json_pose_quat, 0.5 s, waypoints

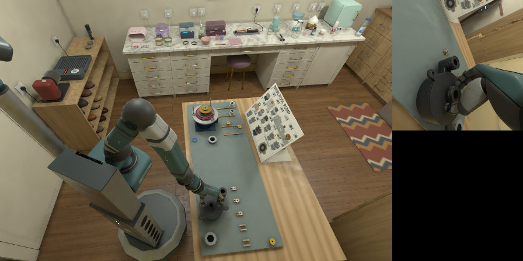R 69 -447 962, -34 -19 -92, 49 -87 0, 50, tips 15 14 125, 21 79 126, 4 80 125. Base. Camera -245 -501 1921, 58 24 -78, 37 -93 0
{"arm": {"position": [0.069, -0.447, 0.962], "rotation": [0.050, 0.948, 0.249, -0.192], "gripper": 0.050, "thumb": [0.015, 0.014, 0.125], "index": [0.021, 0.079, 0.126], "middle": [0.004, 0.080, 0.125]}, "base": [0.000, 0.000, 0.000]}

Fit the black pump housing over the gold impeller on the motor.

{"arm": {"position": [0.070, -0.447, 0.963], "rotation": [0.052, 0.946, 0.252, -0.195], "gripper": 0.039, "thumb": [0.015, 0.020, 0.125], "index": [0.021, 0.073, 0.126], "middle": [0.005, 0.075, 0.125]}}
